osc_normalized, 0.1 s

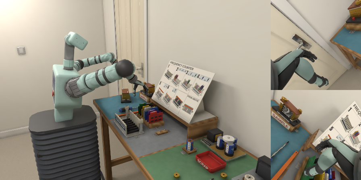R 488 -164 155, 1 1 -100, 99 -10 1, 66, tips 12 0 104, 17 79 105, 3 78 105. L 562 415 147, 0 0 -100, -100 0 0, 66, tips 13 0 104, 18 -78 105, 3 -79 106. Base. Camera -73 -1383 658, 37 87 -33, 91 -40 -2

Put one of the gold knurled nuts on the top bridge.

[-0.006, -0.170, 0.008, -0.003, 0.005, 0.026, -0.63, 0.000, 0.000, 0.000, 0.000, 0.000, 0.000, 0.000, 0.000, 0.000, -0.001, -0.003, 0.001, 0.000, 0.000, 0.000, -0.63, 0.000, 0.000, 0.000, 0.000, 0.000, 0.000, 0.000, 0.000, 0.000, 0.000, 0.000, 0.000]
